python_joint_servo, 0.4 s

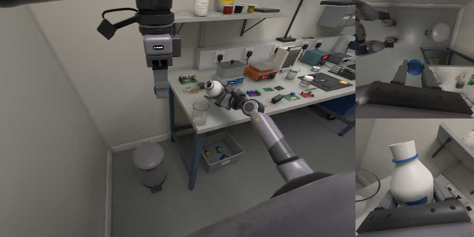R joints 19 29 1 89 -117 29 -83, 632 -362 979, 96 25 -11, 24 -60 76, 76. L joints 124 -15 -109 50 -47 92 141, 443 -85 1140, 0 0 -100, 99 -16 0, 36. Torso joints 390. Camera 138 -26 1320, 70 -23 -68, -31 -95 0
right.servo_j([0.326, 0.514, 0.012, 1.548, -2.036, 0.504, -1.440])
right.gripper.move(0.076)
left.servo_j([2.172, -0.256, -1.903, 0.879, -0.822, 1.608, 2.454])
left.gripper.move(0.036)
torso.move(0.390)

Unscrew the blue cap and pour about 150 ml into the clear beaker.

right.servo_j([0.313, 0.519, -0.014, 1.495, -1.958, 0.444, -1.535])
right.gripper.move(0.067)
left.servo_j([2.173, -0.254, -1.903, 0.883, -0.822, 1.607, 2.455])
left.gripper.move(0.027)
